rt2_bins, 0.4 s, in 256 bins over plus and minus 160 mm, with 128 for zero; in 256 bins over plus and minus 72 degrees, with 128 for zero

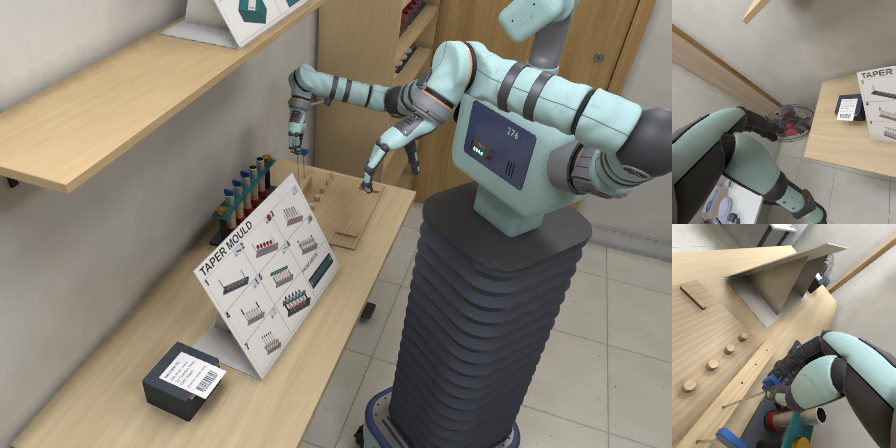R 245 -588 184, -4 -2 -100, 76 65 -4, 2, tips 13 32 104, 20 46 105, 5 45 106. L 439 113 551, 0 0 -100, -100 0 0, 81, tips 13 10 103, 18 -89 104, 3 -90 105. Base. Camera 949 743 1067, -43 -67 -61, -86 51 5

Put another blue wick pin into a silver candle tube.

0 128 128 143 128 128 128 255 128 128 128 128 128 128 128 128 128 128 128 128 128 128 128 0 128 128 128 128 128 128 128 128 128 128 128 128
